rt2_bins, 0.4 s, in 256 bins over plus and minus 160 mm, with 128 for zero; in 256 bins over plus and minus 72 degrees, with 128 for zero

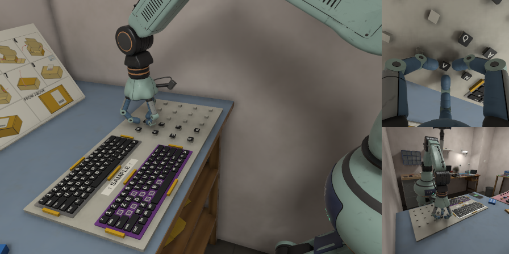R 571 -114 17, 0 0 -100, -1 100 0, 26, tips 0 -22 133, 18 10 132, -18 11 133. Base. Camera 180 513 435, 31 -80 -52, -94 -35 -2

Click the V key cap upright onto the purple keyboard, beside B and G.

0 126 128 128 128 128 128 207 128 128 128 128 128 128 128 128 128 128 128 128
